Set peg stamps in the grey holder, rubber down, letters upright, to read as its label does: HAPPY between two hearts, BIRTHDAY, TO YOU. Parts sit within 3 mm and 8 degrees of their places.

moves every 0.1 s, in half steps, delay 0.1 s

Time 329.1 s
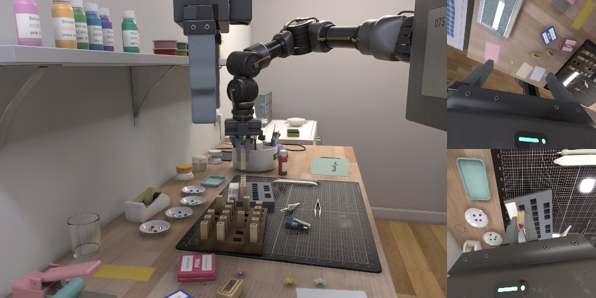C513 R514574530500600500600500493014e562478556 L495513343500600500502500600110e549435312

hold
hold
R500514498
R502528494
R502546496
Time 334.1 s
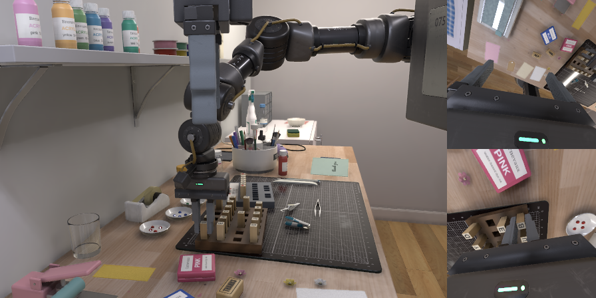C513 R487590437500600500402500518014e525488474 L495513343500600500502500600110e549434312

R500498500
R502492500500500500496
R502482500500500500505
R500458500
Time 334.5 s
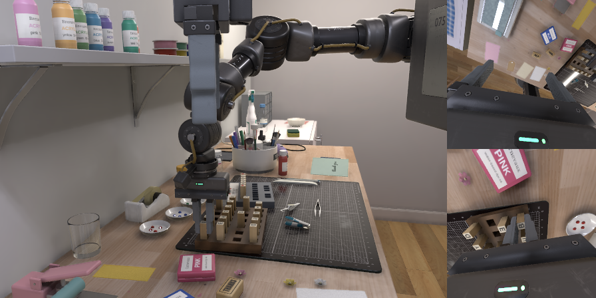C513 R487589437500600500402500518014e525488474 L495513343500600500502500600110e549434312

R500436504500504500500
R508424516500520500500
R519426532500540500500
R529448553500570500500
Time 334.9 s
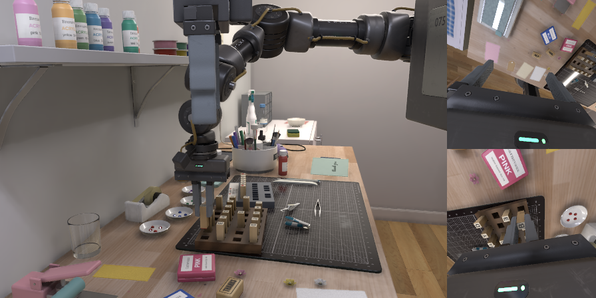C513 R487578438500600500403500524014e525479478 L495513343500600500502500600110e549434312

R538472571500594498500
R544490581500606498500
R546498583500606498500
R546500583500608500500e522512598
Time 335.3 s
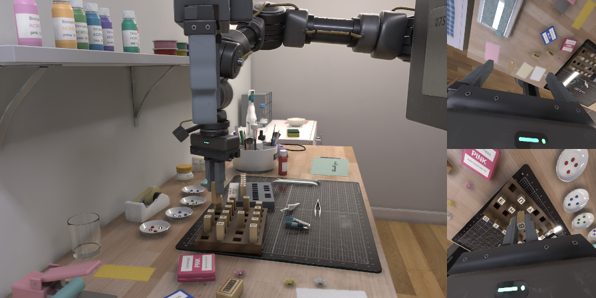C513 R494571451500600500433500574014e527476497 L495513343500600500502500600110e549434312

R546500581500608500500e526496585
R546500581500608498500e530494581
R546500581500608498500e534502581
R546500581500608498500e540502585
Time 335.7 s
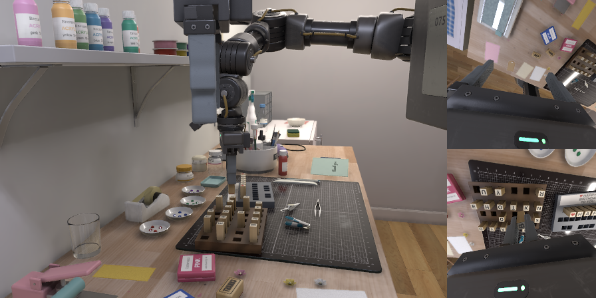C513 R504571468500600500502500600014e532477516 L495513343500600500502500600110e549434312

R546500583500610500500e544492579
R544500581500608498500e546494575
R544500577500608498500e548502571
R539502569500608498500e545510563
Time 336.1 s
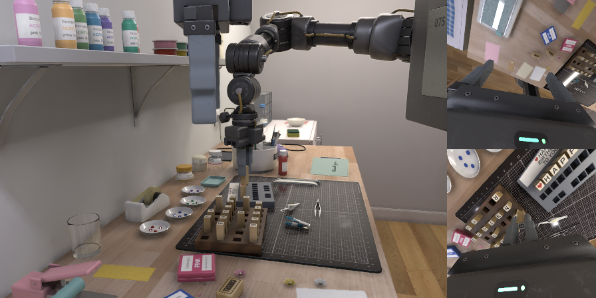C513 R513571484500600500571500571014e541477533 L495513343500600500502500600110e549434312

R531506557502606500500e539512553
R521512540502586500500e527514535
R515516524500562498500
R506512510500532498500
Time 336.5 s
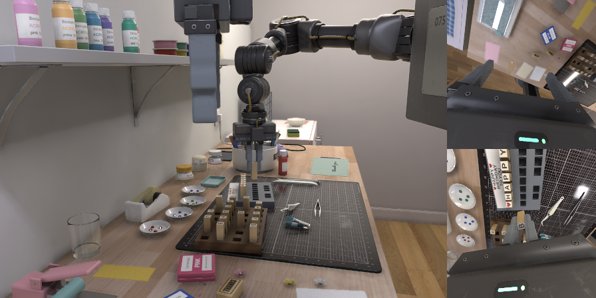C513 R520572496500600500600500508014e549479544 L495513343500600500502500600110e549434312

R500506504
R500504500
hold
hold
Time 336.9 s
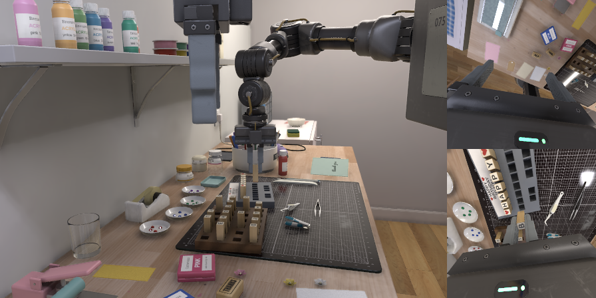C513 R520574498500600500600500493014e550481545 L495513343500600500502500600110e549434312

hold
R500512498
R500526496
R500544496
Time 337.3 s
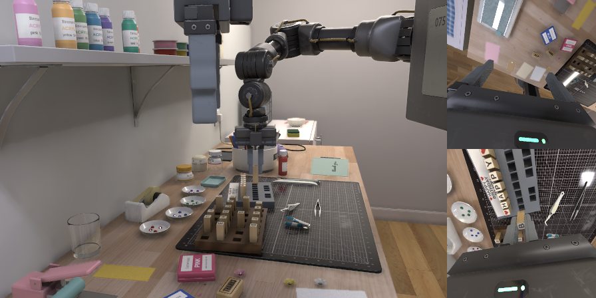C513 R520576497500600500600500494014e549481544 L495513343500600500502500600110e549434312

R500556496
R500556498
R500544500
R500530500
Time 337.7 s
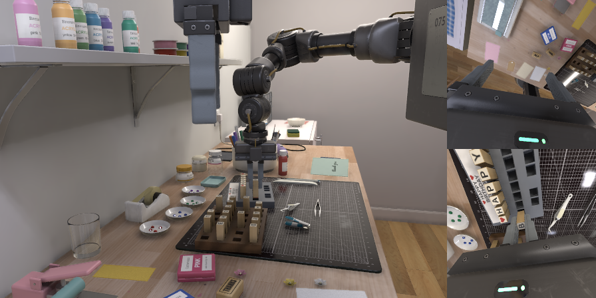C513 R520586497501600500600499494014e548488543 L495513343500600500502500600110e549434312

R502520500500502502510
R502510500
R500504500
hold
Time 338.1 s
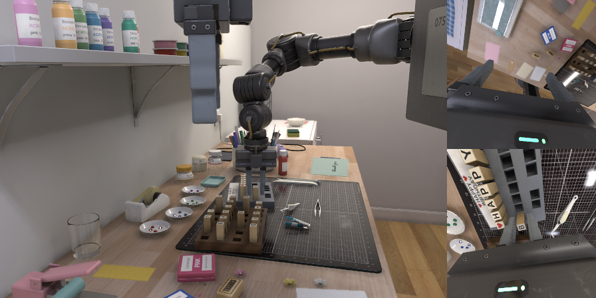C513 R521590497500600500600500493024e548491543 L495513343500600500502500600110e549434312

hold
R500496500
R500490500
R500480500
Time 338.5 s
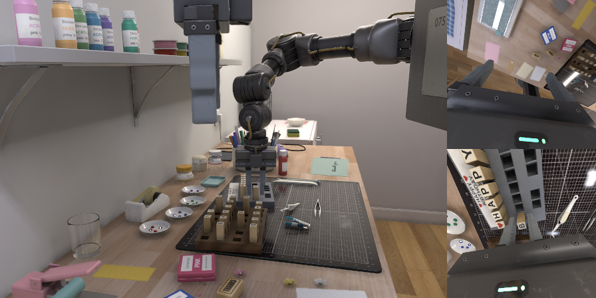C513 R520589497500600500600500493024e548491543 L495513343500600500502500600110e549434312

R502470500e500474502
R502464498
R500460496500496500500
R500464486500480500500
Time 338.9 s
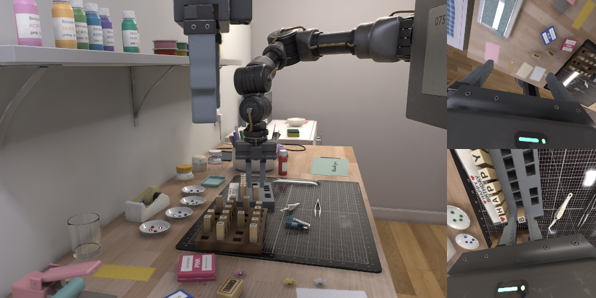C513 R520583497500600500600500493024e548487543 L495513343500600500502500600110e549434312

R499468476500458500500
R499480466500430500500
R499488460500406500500
R499494458500394500500e475484467
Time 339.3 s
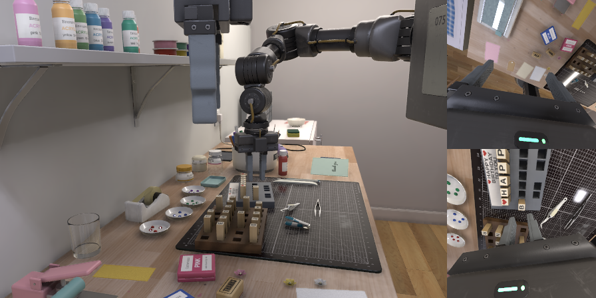C513 R520578491500600500596500529024e546483541 L495513343500600500502500600110e549434312

R499498458500392500500e473482461
R499498458500392500500
R501498458500392500500
R499500458500392500500
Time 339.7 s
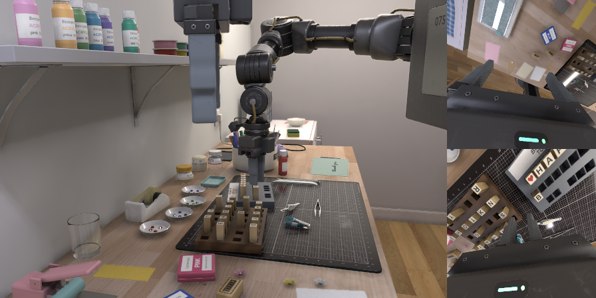C513 R520577483500600500549500587024e541480534 L495513343500600500502500600110e549434312

R499500458500392500500
R499500458500394500500e479488462
R499502458500392500500e479486458
R499504458500390500500e479488456
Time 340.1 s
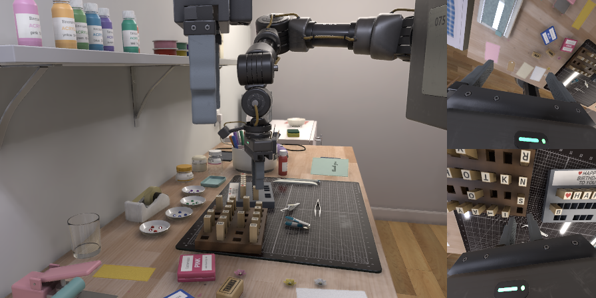C513 R520577474500600500476500597024e536479526 L495513343500600500502500600110e549434312

R499506460498392500500e483492462
R501510468498392500500
R501514476498396500500
R500512486500414502500
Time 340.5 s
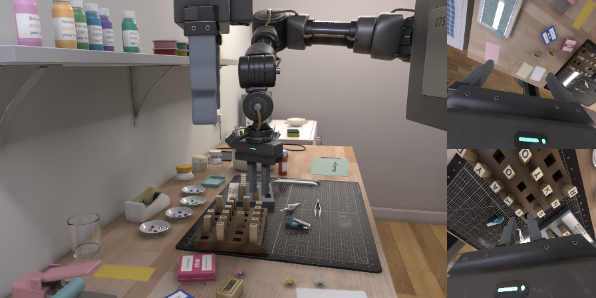C513 R520579467500600500415500553024e533477517 L495513343500600500502500600110e549435312

R500512494500438502500
R500508498500466500500
hold
R500502500
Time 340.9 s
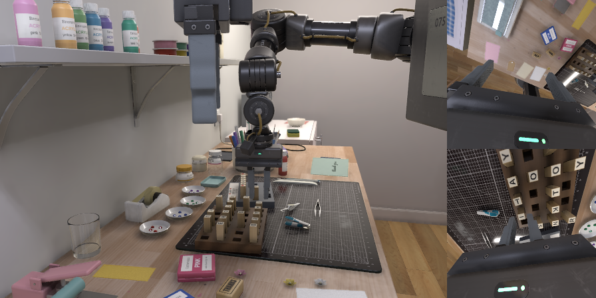C513 R520581465500600500402500518024e532478515 L495513343500600500502500600110e549434312

hold
hold
hold
R500516500
R500532500
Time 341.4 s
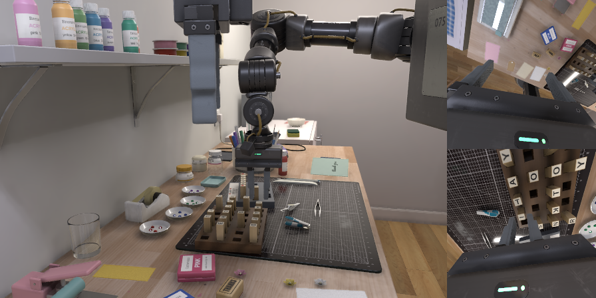C513 R520581465500600500402500518024e531478515 L495513343500600500502500600110e549435312

R500540500
R500536500
R500524500
R502512500500500500486
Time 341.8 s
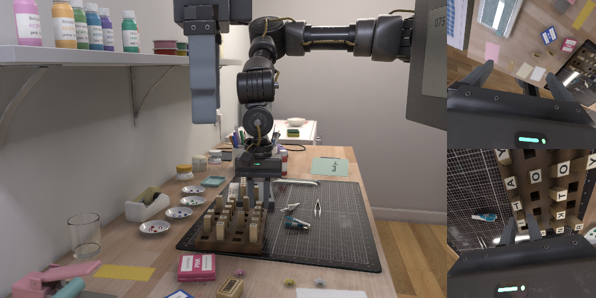C513 R520588465500600500402500518024e531483514 L495513343500600500502500600110e549435312

hold
hold
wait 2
R500496500500500500496
R500488500500500500505e500484500
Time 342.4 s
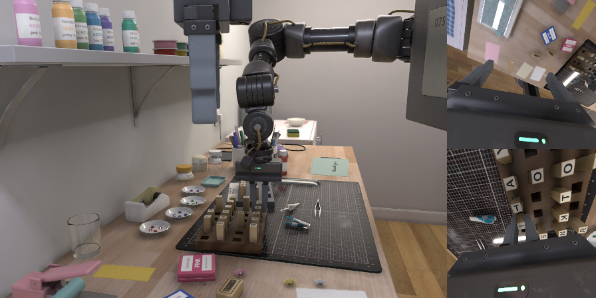C513 R520590465500600500402500518014e531484514 L495513343500600500502500600110e549435312

R500472500
R500458500500502500500
R500450502500520500500
R500444504500542500500
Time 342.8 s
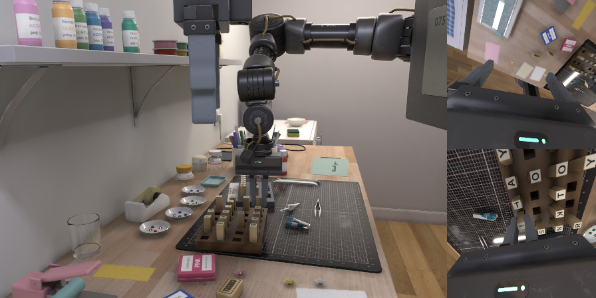C513 R520585465500600500402500519014e531480514 L495513343500600500502500600110e549434312

R500446514500570500500
R503450524500594500500
R501464538500604500500e523478544
R501476550500608498500
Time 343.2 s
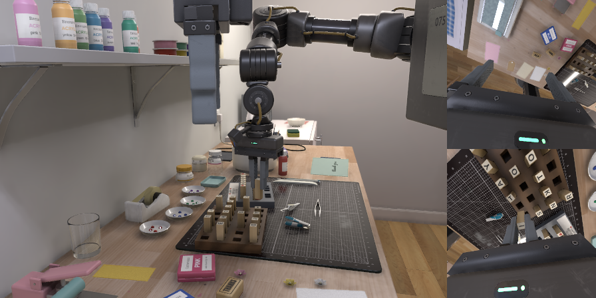C513 R520574468500600500420500560014e534474519 L495513343500600500502500600110e549434312

R501488556500608498500
R501494558500608500500
R503500560502608500500
R503500558500608500500e531506549
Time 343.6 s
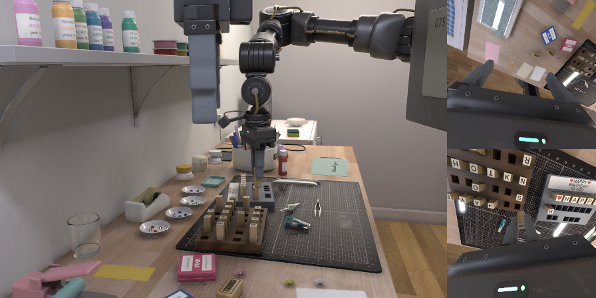C513 R520571479500600500483500599014e539474530 L495513343500600500502500600110e549435312

R501500560500610500500e531502543
R501500558500608500500
R501502558502608498500
R501502554502608498500
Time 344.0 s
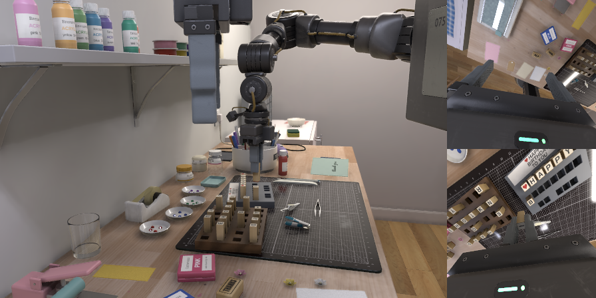C513 R520571491500600500556500583014e546475539 L495513343500600500502500600110e549435312

R501506548500608500500
R501508540500604500500e525512529
R503512526500584500500e514510516
R500514514500562500500
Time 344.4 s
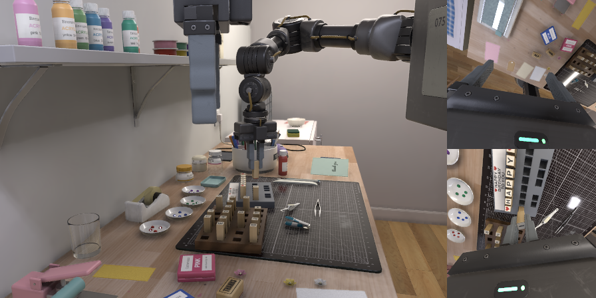C513 R521572501500600500598500522014e552478547 L495513343500600500502500600110e549434312

R500510504500532500500
R498504500500512500500
hold
hold
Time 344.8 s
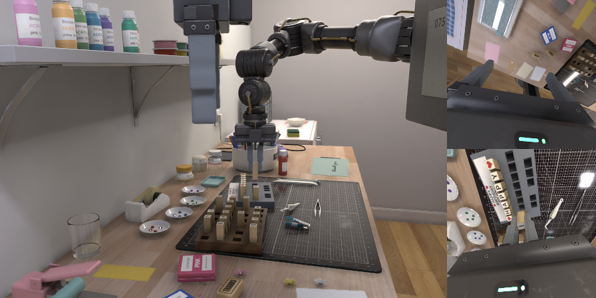C513 R521574503500600500600500493014e553480548 L495513343500600500502500600110e549435312

hold
R502512498
R502526496
R500546496
R500556496
